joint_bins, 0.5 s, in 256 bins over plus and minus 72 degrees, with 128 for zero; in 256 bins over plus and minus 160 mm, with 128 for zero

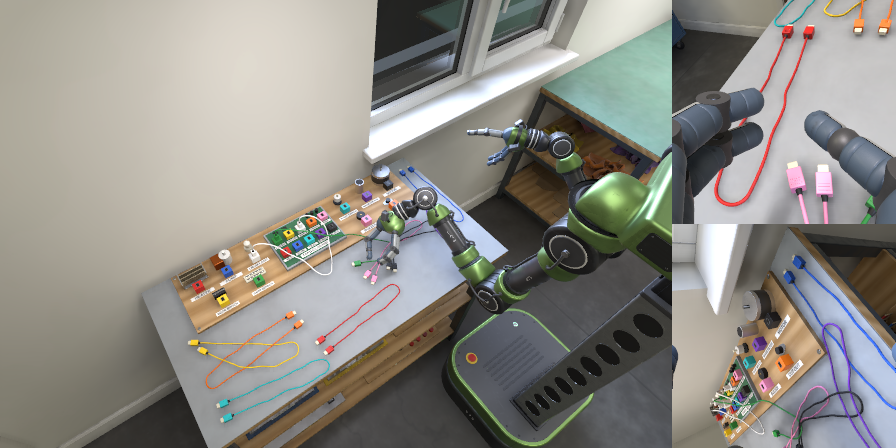R joints -7 -3 136 40 -49 143, 562 -70 1024, 69 37 -62, -44 -46 -77, 126, tips 0 -75 145, 12 74 146, -12 74 146. L joints 4 8 109 -55 -87 152, 461 451 923, -42 80 -42, 90 35 -24, 24, tips 0 21 145, 12 -20 146, -12 -20 146. Torso joints 537. Base. Camera -53 923 1995, 51 -33 -79, -56 -83 -2

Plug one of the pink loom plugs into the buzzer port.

128 128 128 128 128 128 255 128 128 128 128 128 128 128 128 128 125 121 119 126 137 142 49 128 128 128 128 128 128 128 128 128 128 128 128 128
